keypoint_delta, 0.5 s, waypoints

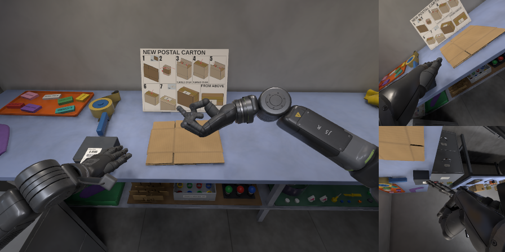R -22 281 387, -89 -27 38, -44 73 -52, 0, tips 21 44 80, 17 47 124, 6 43 74, -10 40 66, -22 39 60. L -219 480 303, 10 99 11, -5 11 -99, 28, tips 55 -104 74, 26 -141 101, 5 -153 102, -18 -145 98, -39 -120 88. Base. Head -2 37. Camera 1360, 0 66 75, 100 0 0

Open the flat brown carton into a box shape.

R474504497562552592549528588t500500500i499501501m500500500r500500500l500500500 L626547520504500494528497498t501501500i500498497m500500500l500498497 B500500500
